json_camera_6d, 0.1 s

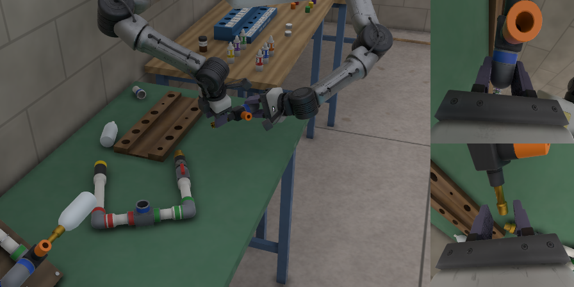R 4 -78 1590, 6 62 78, 55 63 -54, 37. L 114 -113 1659, -83 2 56, -27 -88 -38, 34. Base. Camera 1730, -3 -84 -53
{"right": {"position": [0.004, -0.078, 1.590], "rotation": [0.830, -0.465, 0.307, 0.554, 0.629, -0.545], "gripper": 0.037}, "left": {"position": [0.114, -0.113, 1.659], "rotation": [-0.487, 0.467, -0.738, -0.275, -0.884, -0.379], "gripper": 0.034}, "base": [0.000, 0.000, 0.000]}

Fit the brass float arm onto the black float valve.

{"right": {"position": [0.002, -0.090, 1.575], "rotation": [0.830, -0.465, 0.307, 0.555, 0.629, -0.544], "gripper": 0.037}, "left": {"position": [0.114, -0.113, 1.658], "rotation": [-0.488, 0.464, -0.739, -0.274, -0.885, -0.376], "gripper": 0.000}, "base": [0.000, 0.000, 0.000]}
